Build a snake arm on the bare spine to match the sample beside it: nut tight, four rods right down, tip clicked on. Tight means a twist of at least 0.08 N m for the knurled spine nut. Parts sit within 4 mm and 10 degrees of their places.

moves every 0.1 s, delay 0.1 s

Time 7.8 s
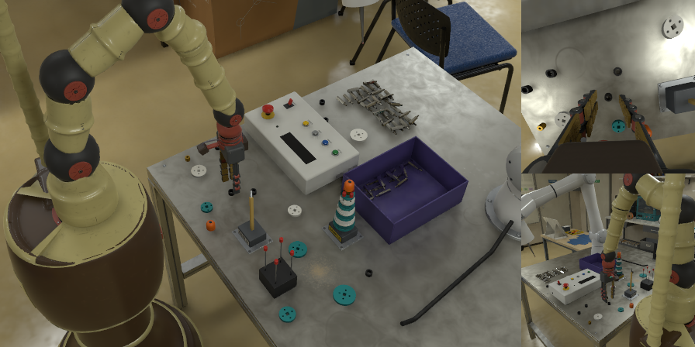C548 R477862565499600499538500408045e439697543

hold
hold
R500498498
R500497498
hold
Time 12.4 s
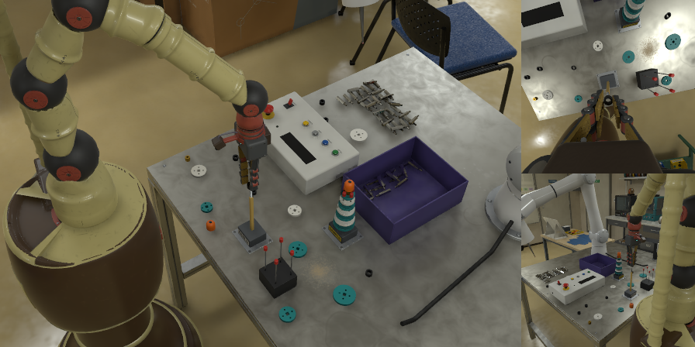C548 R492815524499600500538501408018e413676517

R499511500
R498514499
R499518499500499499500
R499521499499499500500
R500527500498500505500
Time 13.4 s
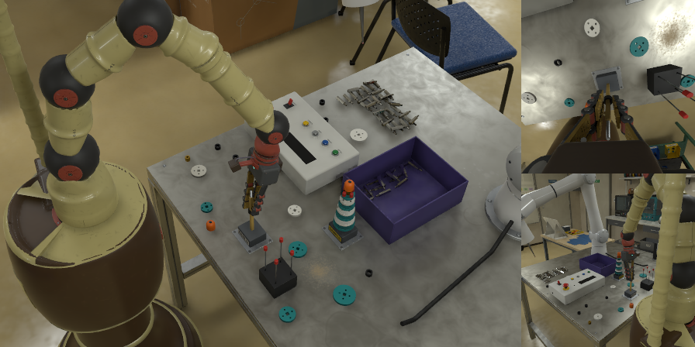C548 R493843525480598493539501408018e441690521

R500535499499500501500
R499528499500500501513
R499518499
R499510499
R499503499
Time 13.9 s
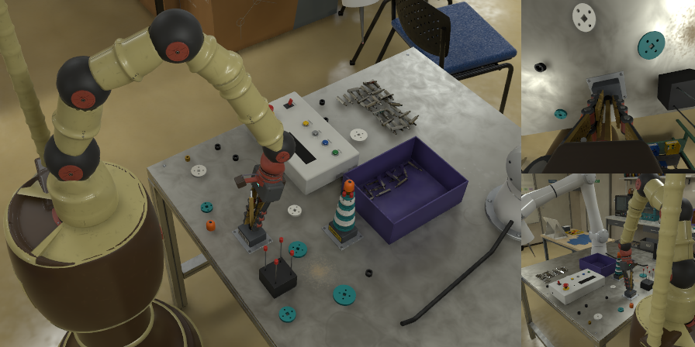C548 R493859525476597491539501408018e454701523

hold
hold
R499499500
hold
hold
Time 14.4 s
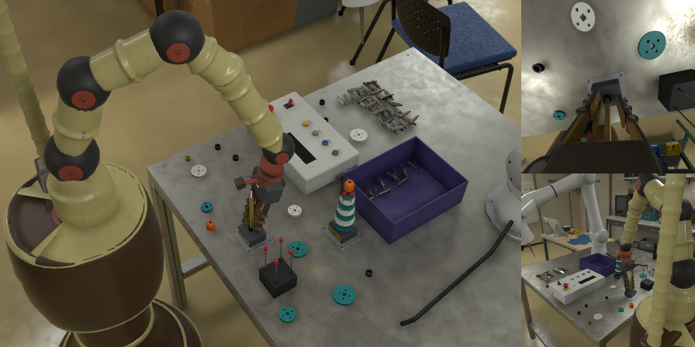C548 R493860524477597491539501408031e455702523

hold
hold
hold
R498498500
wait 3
R499483500
R499467500
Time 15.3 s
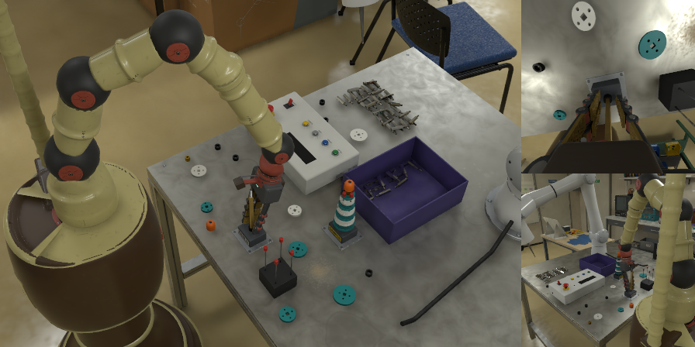C548 R493859525477597491539501408031e455702523

R499452500
R498447500
R500444500
R499444500
R500444500
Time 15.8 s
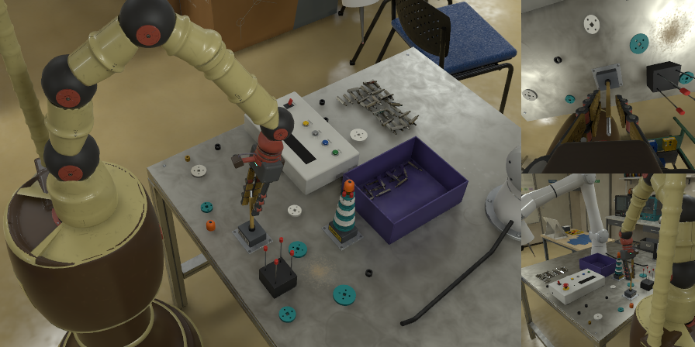C548 R493836525478597491539500408031e440689522

R501444499
R505446495500502500500
R512453489500505499540
R524476479501509498540
R534500471501512497540
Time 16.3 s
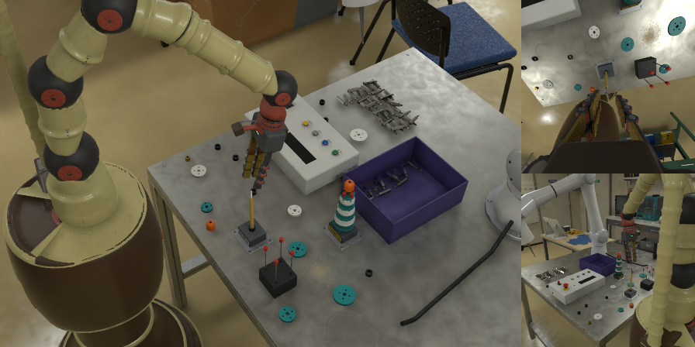C548 R495809523479597492536500407031e425679519

R538519467501514497540
R537527468501513496540
R533531470500512496534
R531531472500512495500
R531532473500512495500
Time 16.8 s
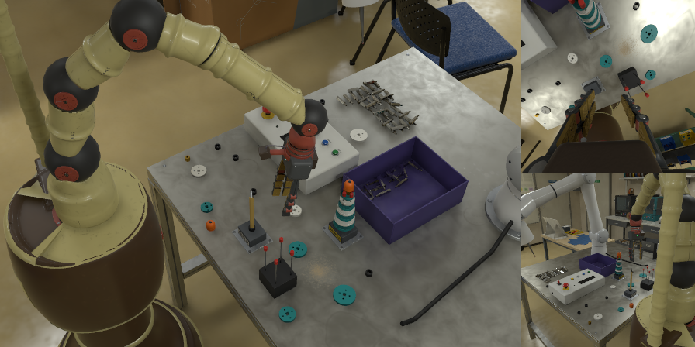C548 R514818507483598499514501401059e441687512

R531533473499512495500
R531534473499512495500
R532534473499512495500
R532534473499512495500
R531534474499512494500
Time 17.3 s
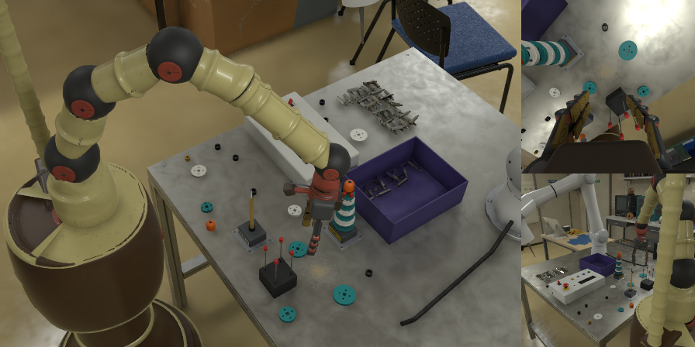C548 R531836493489599501491501400076e457700504

R531533474499512494500
R530533474498511495500
R528535475498511495500
R525536479498510496500
R515532487499506497500
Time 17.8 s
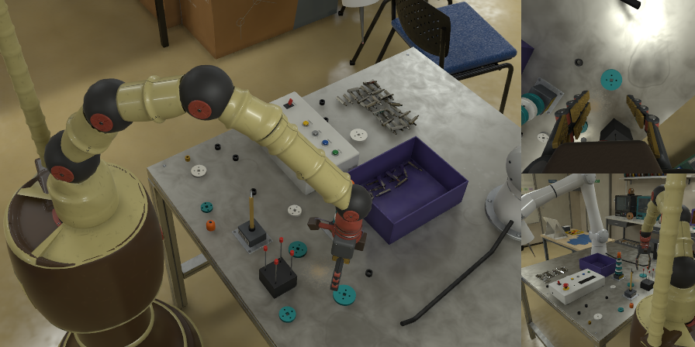C548 R548855479497600501470500405076e471717495

R506526495
R500514500
hold
hold
hold
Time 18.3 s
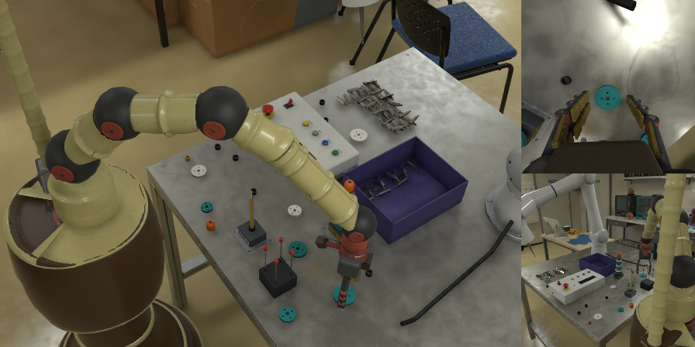C548 R552866475499600501465500406076e476725493

R499499500
hold
R499501500
R499505500
R500508501500500499479
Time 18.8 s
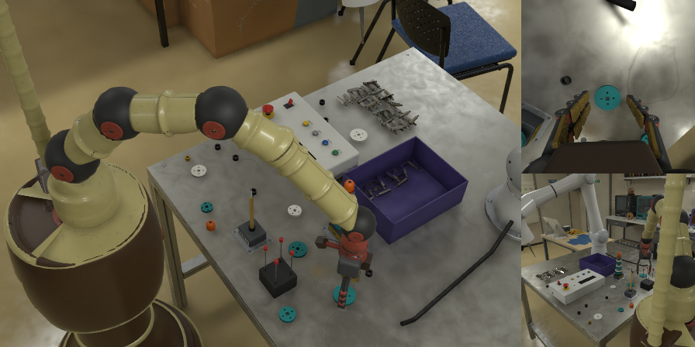C548 R552867475499600501465500406076e477726493

R500508501
R499505500
R498501500
hold
hold
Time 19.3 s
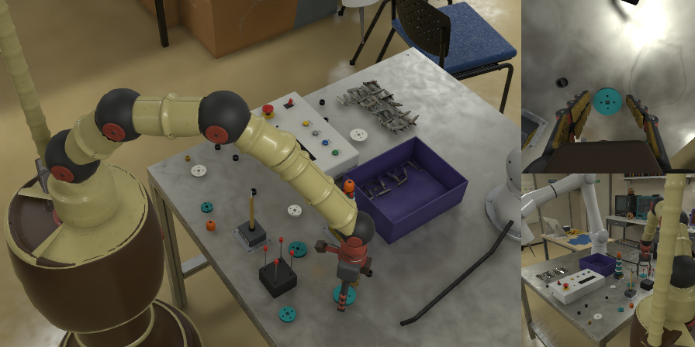C548 R553871475500600501465500406072e478728492

hold
hold
hold
R499483501500500500495
R497466502500499500500
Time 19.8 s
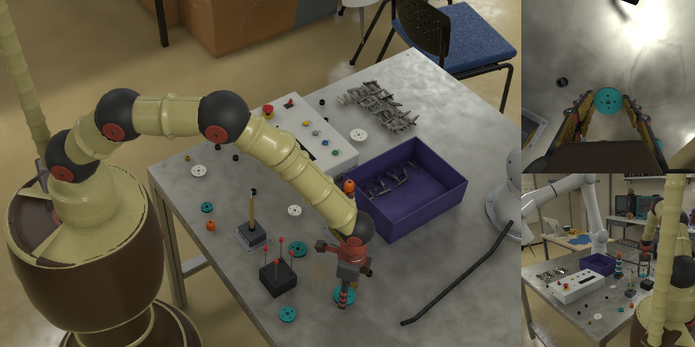C548 R552870475500600501465500406059e478728492

R493451506500497500500
R486448510500495500500
R480449515500492501500
R475453519500490501500
R471458524500488501500
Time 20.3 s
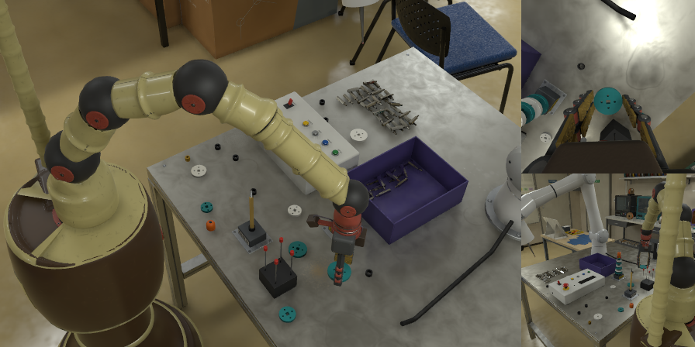C548 R546846480500600500474500403059e467712496

R467462527500486501500
R463466529500484501500
R461469530500483501500
R460472531500483501500
R460474532501483502500
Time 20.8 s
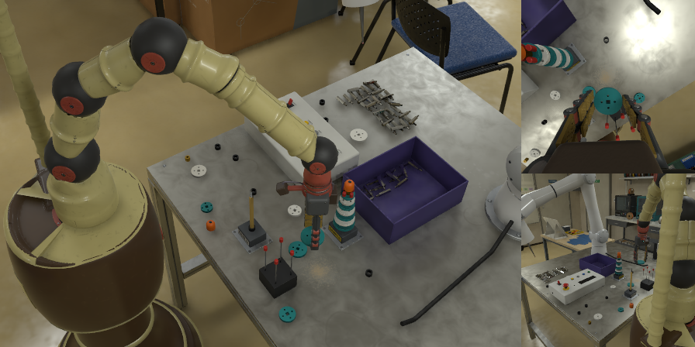C548 R529828495501600499502499400059e449693505

R459475532501483502500
R459475532501482501500
R459475532500482501500
R459475532500483501500
R459478533500482501500
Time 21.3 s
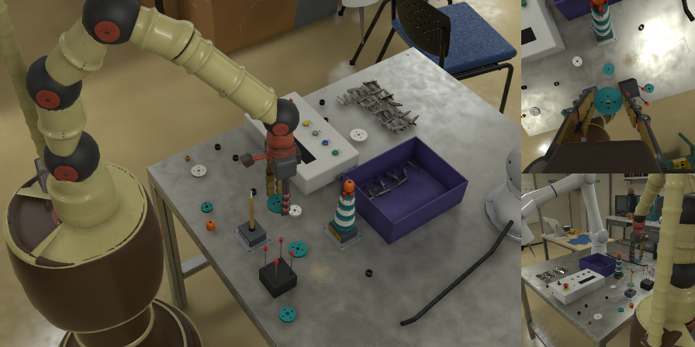C548 R508815512500600499533499406059e427681513

R460484531501482501500
R468502524501486501500
R480517515501491501500
R491516507
hold
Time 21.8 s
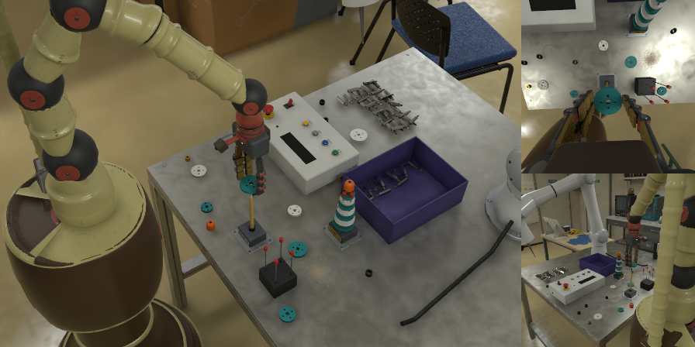C548 R492815524500600500555500416059e413677517

hold
hold
hold
R499499500
hold
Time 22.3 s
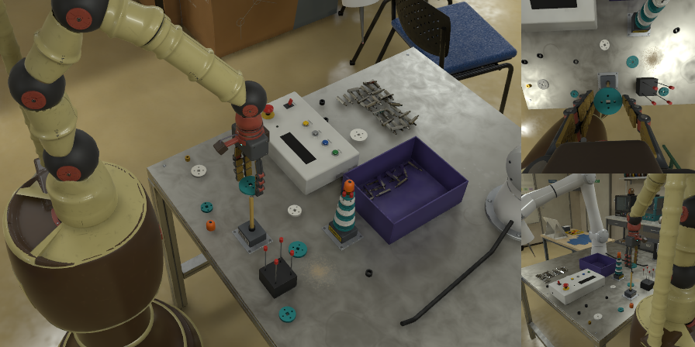C548 R492815524500600500555500416059e413677517

R500500500
hold
hold
hold
R499502500
R499505500
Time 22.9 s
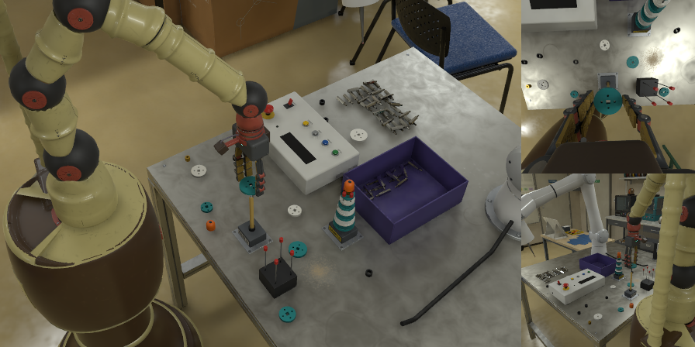C548 R492816525500600500555500416059e413677517

R499507499
R499508499
R499510499
R499512499
R499514500
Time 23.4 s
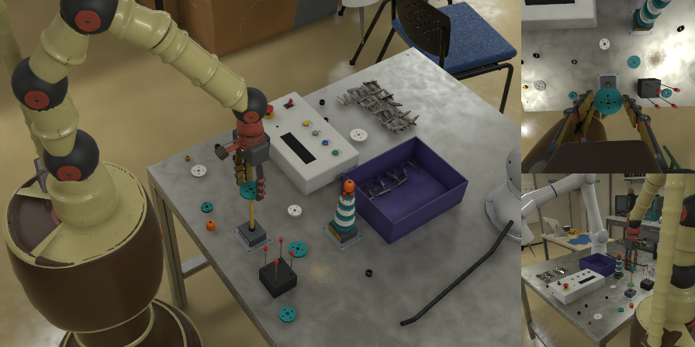C548 R492821525500600500555500416059e416679517

R499516500500500500500
R499519500498500503500
R500525500496500505500
R501533500495500508500
R501538501493500510500
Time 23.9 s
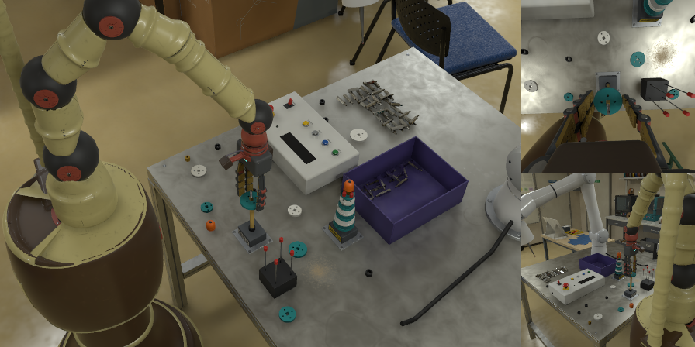C548 R492833525494600496555500416059e426683519

R501540501493500510500
R501540501494500508500
R500536500497500504500
R500530500499500501513
R499519500
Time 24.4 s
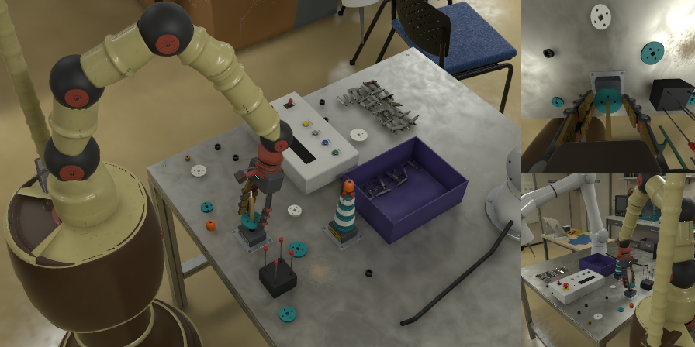C548 R493854525478597487555501416059e449698525

R499510500
R499503500
hold
R499499499
hold
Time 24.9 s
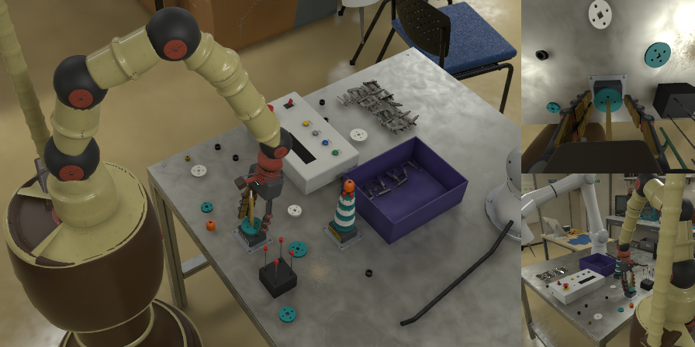C548 R493858525479597487555500416071e453701525

hold
hold
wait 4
R499482500
R499464500
R500450500
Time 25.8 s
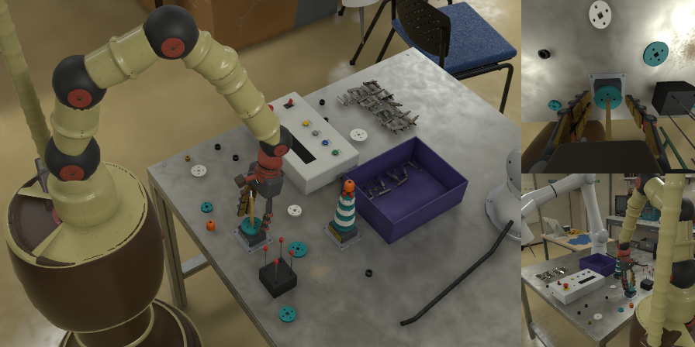C548 R493854525479597487555500416072e451700525

R498445499
R499442501500500500500
R499442503
R499443509501501500500
R500450516502502498463
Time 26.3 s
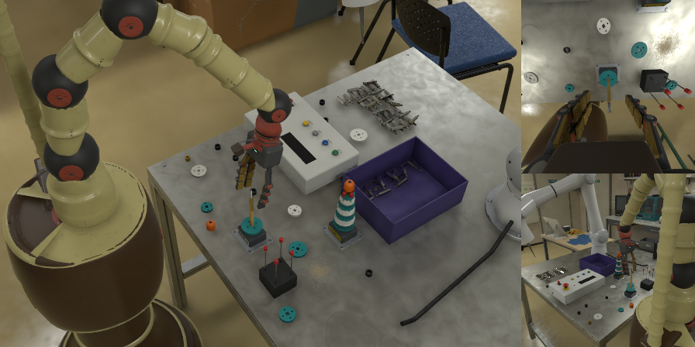C548 R493825526480597487555500416072e434686522

R499476528502504496500
R499506538503506495500
R499530538504505496500
R500541534504504496500
R499547530504504495500
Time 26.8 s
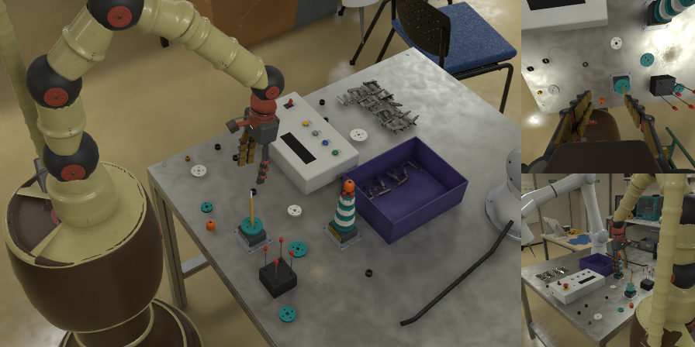C548 R493824542487599493548500412064e428683526

R498547528504504494500
R497547527504504494500
R497548527503504495500
R499548527503504495500e527526524
R499546526503503495500e525527524
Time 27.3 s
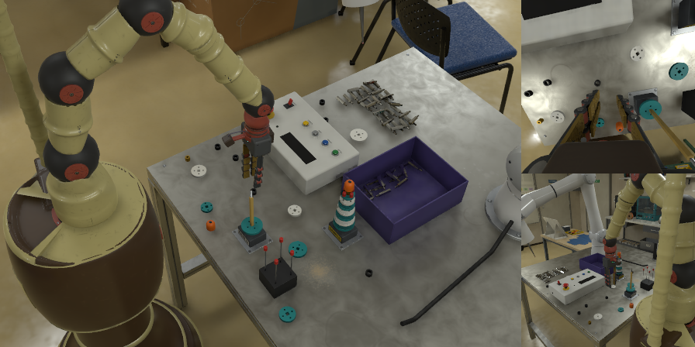C548 R493850558495600497541499409035e439693535

R498538518503502496500e520523518
R498528509e516519513
R499514502
R499505499
hold
